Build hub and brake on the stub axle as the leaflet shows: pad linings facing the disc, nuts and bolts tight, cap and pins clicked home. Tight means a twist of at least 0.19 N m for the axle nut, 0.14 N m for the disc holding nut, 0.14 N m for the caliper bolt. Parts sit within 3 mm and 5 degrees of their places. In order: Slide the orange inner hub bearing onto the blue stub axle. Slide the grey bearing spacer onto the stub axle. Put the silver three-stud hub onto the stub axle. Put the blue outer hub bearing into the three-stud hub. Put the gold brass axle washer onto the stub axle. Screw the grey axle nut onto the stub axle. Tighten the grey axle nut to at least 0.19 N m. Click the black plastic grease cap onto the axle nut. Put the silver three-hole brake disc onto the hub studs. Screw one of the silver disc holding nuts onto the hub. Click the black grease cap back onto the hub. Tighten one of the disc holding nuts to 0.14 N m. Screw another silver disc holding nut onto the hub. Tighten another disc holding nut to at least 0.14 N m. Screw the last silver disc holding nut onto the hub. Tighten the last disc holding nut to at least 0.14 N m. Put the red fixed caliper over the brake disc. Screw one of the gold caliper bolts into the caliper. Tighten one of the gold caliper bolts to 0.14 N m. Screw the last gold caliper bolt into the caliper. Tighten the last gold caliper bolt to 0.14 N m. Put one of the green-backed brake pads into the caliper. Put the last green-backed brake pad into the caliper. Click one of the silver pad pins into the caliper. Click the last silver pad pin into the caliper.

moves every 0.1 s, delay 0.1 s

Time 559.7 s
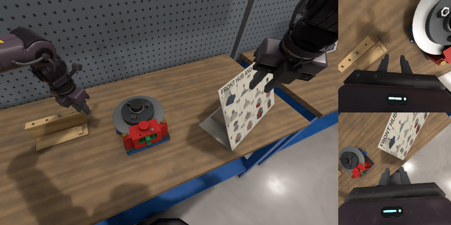C551 R558571327500596529596508474027e613509257 L408624353501599511598501479032e384538278 E500550

L442499511504467501500
L443499511504468500500
L450502510504471500500
L460505508504477500500
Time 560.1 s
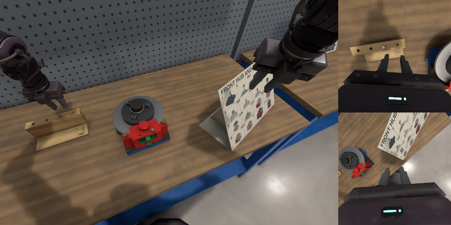C551 R558571327500596529596508474027e613510257 L384625359495599515596501527032e382541276 E500550

L476510504503486500500
L491513501
L499509499500499501500
hold
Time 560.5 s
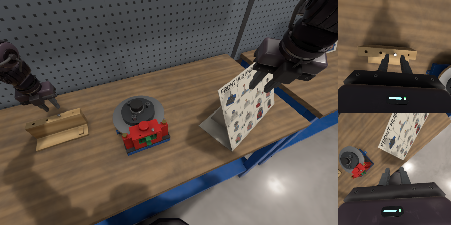C551 R558571327500596529596508474027e613509257 L377630360493598516592500540032e382543277 E500550

hold
L501498499501500500500
hold
L501499499
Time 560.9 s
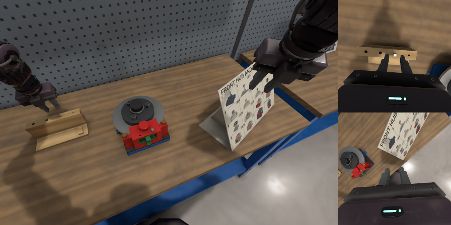C551 R558571327500596529596508474027e613509257 L377630360493598517592500540032e382543276 E500550

hold
hold
L502499499
L503499498
hold
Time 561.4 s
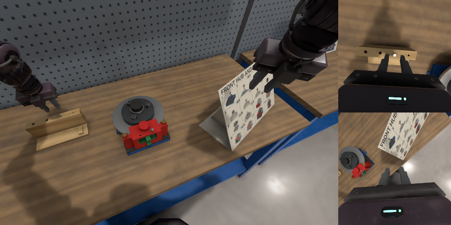C551 R558571327500596529596508474027e613509257 L377630360493598517592500540032e382543276 E500550

L501498499
hold
hold
L501506498
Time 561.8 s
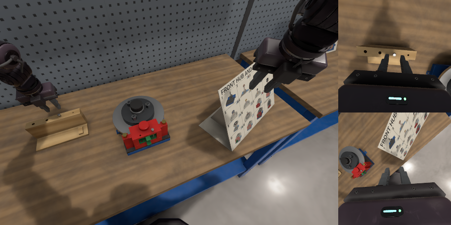C551 R558571327500596529596508474027e613509257 L377630360493598517592500540032e382543276 E500550

L501513497
L501518497499500500500
L501520498
L501517499
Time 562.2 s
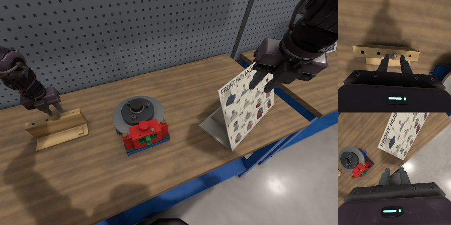C551 R558571327500596529596508474027e613509257 L377637360493599516592500540032e383546278 E500550

L501511499e503501504
L501505499
hold
hold
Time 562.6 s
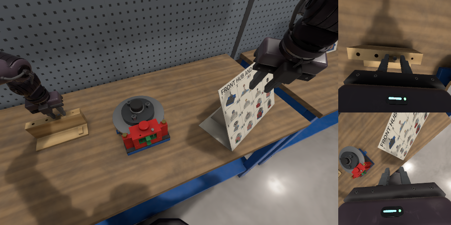C551 R558571327500596529596508474027e613509257 L377641360493599516592500540032e383546279 E500550

L501498498501500500468
hold
L501499499500500500500
hold
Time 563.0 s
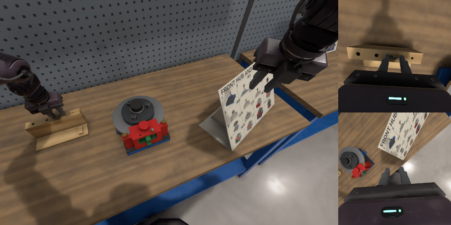C551 R558571327500596529596508474027e613509257 L378641360493598516592500540015e383546278 E500550

hold
hold
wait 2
L500490499
L500480499
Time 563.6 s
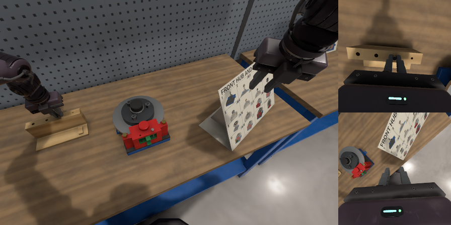C551 R558571327500596529596508474027e613509257 L378640360493598516592500540011e383546278 E500550

L501473499
L501470498
L501468498
L503468498
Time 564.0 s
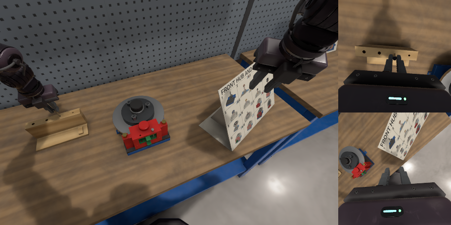C551 R558571327500596529596508474027e613509257 L377629360493598516592500540011e382542276 E500550

L510471496500503500500
L520475492499507500500
L537484486499512500500
L552492482499517500500e499493496
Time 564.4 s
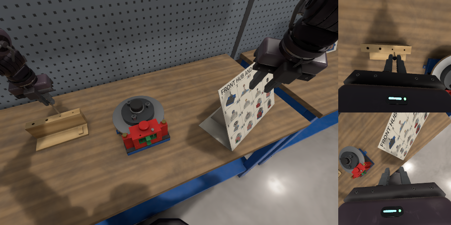C551 R558571327500596529596508474027e613509257 L384617358494599516595500533011e381538273 E500550

L558496479498519500500
L560496479498519499500
L560497479499519499500
L560497479500520499500
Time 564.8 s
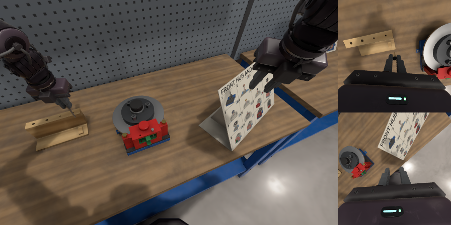C551 R558571327500596529596508474027e613509257 L409615349499599516600501505011e380537272 E500550

L559496480500520499500e509490510
L559496480499519499500e514483514
L560497479500519500500e516485516
L559497479500519500500e517489518
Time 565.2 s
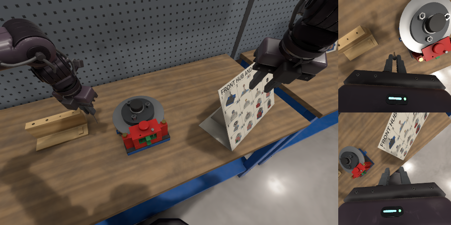C551 R558571328500596529596508474027e613510257 L435614341504599515597500475011e385531277 E500550

L559496479500519499500e519491520
L557497480501519499500e521492521
L550501482501517499500e521494520
L540505485501514499500
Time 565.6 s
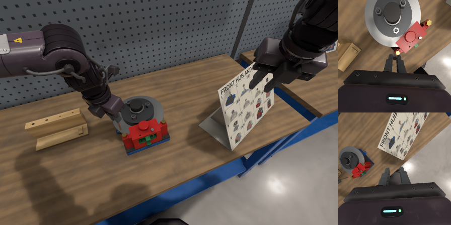C551 R558571328500596529596508474027e613509257 L460613332508599515586501448011e394528285 E500550

L524510490500508499500
L510513495500503499500
L502509498
hold
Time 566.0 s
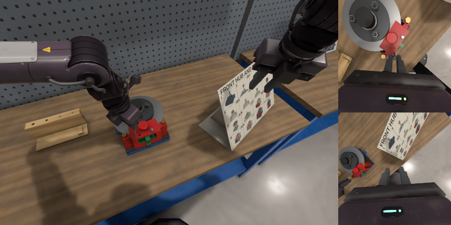C551 R558571327500596529596508474027e612509257 L469618329510599514580500439011e397529289 E500550

hold
hold
hold
hold
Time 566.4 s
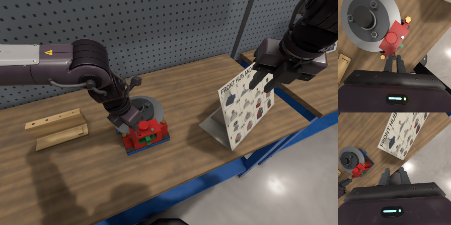C551 R558571327500596529596508474027e613509257 L469618329511598514580500440011e397529289 E500550

L498500500
hold
hold
hold
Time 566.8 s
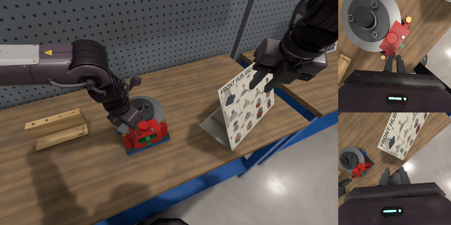C551 R558571327500596529596508474027e613509257 L468618329511598514580500440011e397529289 E500550

L502500501
L505501504
L506502506
L505502505
L503500503
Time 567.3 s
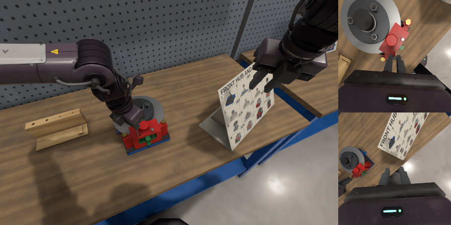C551 R558571328500596529596508474027e612509257 L470619331510599514580500440011e399529291 E500550

hold
hold
hold
hold
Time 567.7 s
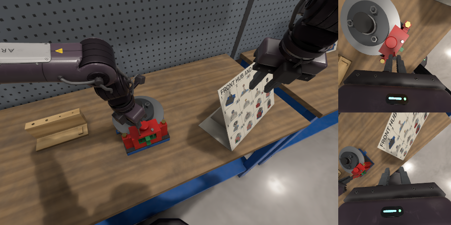C551 R558571327500596529596508474027e613509257 L471619332511598514580500440011e400529291 E500550

L499500499
L499501499
L499503499
L499503499
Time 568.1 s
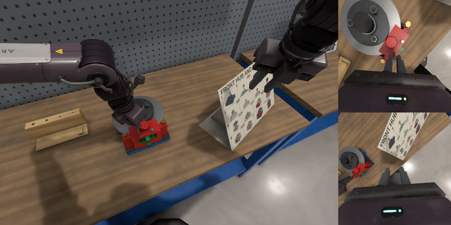C551 R558571327500596529596508474027e613509257 L471620332511598514580500440011e400530291 E500550

L500503499
L500504499
L499504499
L499502499
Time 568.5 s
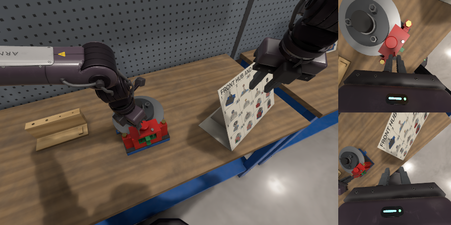C551 R558571327500596529596508474027e613509257 L471622332511598514580500440011e400531292 E500550

hold
hold
L500505498
L500510498
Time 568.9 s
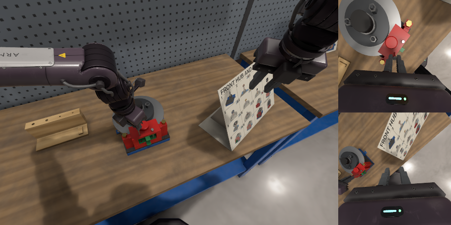C551 R558571327500596529596508474027e613509257 L471623332511598514580500440011e400531292 E500550

L499513499
L499513499
L499511499
L499510499
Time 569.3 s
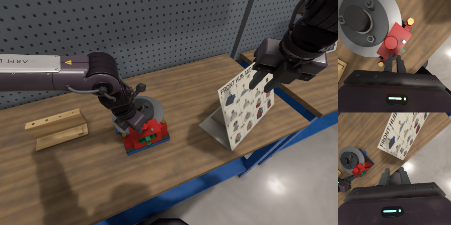C551 R558571328500596529596508474027e613509257 L471628332511598514580500440011e400534293 E500550

L499509499
L499511499500500500500
L499513498
L499513499
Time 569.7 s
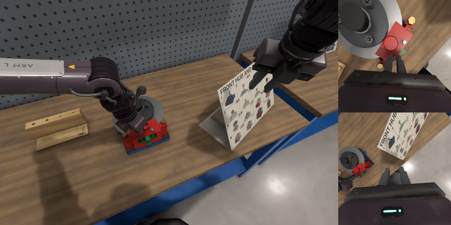C551 R558571328500596529596508474027e612510258 L471631332511598515580500440011e400536294 E500550

L499512498e503502503
L499511498
L499511498
L499511498
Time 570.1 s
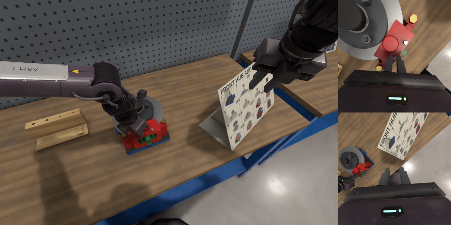C551 R558571328500596529596508474027e612509258 L471635332511598515580500440011e401536295 E500550

hold
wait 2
L499502499
L499500499
L499498499
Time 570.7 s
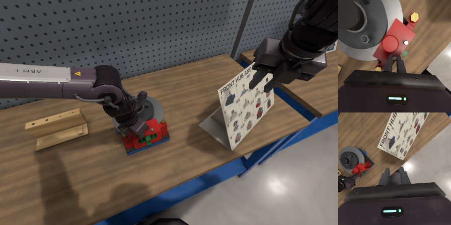C551 R558571328500596529596508474027e612509257 L471636332511598514580500440011e401537295 E500550

L499497499
hold
hold
L499499498
hold
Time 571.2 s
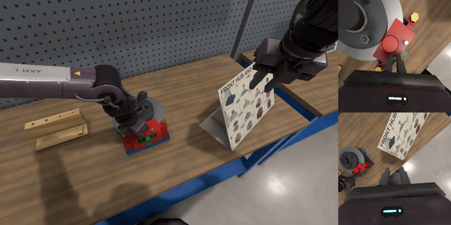C551 R558571327500596529596508474027e613509257 L471636332511598514580500440011e401537295 E500550

hold
hold
L499499499500500500500
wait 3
L499499499500500500510
L499498499
L499497499
hold
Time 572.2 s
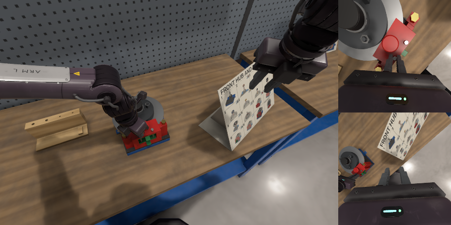C551 R558571327500596529596508474027e612509257 L471636332511598514580499440016e401537294 E500550

hold
hold
hold
hold
L500490499
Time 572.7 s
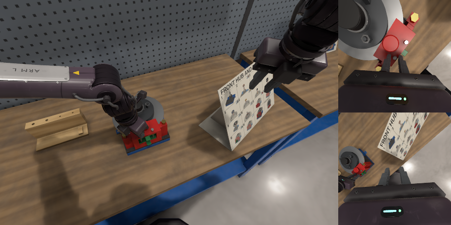C551 R558571327500596529596508474027e613509257 L471635332511598514580500440021e401537294 E500550

L499479498500500500539
L494467497501499501500
L487458497501497501500
L479450496502494501500
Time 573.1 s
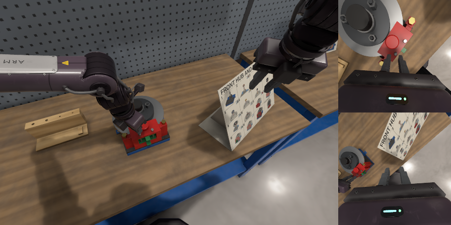C551 R558571327500596529596508474027e612509257 L468622331510598515581501441021e397531290 E500550

L472446495503492502500e482477473
L470444495504492502500e485470468
L469444495504492502500e489467464
L470445495504492502500e492468462
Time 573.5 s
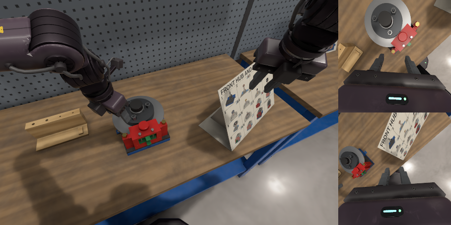C551 R558571327500596529596508474027e613510257 L456598330506597522587506451060e390519275 E500550

L471445495504492502500e493476465
L473450495503492501500e496481469
L477458496502493501500e499483474
L483469498502495501500e500489484
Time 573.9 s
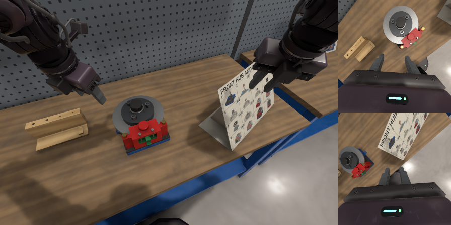C551 R558571328500596529596508474027e613509258 L444576328502596528592509462060e387510261 E500550

L489480498
L494490499501499501500
hold
hold
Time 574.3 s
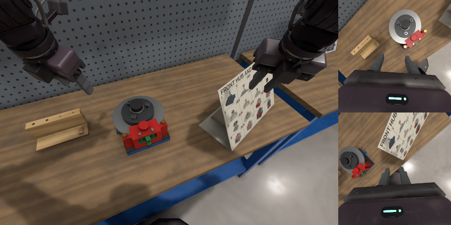C551 R558571328500596529596508474027e613509258 L441571328500596529593511465060e387509258 E500550

hold
hold
hold
L500500498
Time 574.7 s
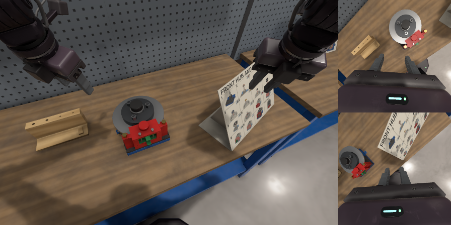C551 R558571328500596529596508474027e613509258 L441571328500596529593511465060e387509258 E500550

hold
hold
hold
hold
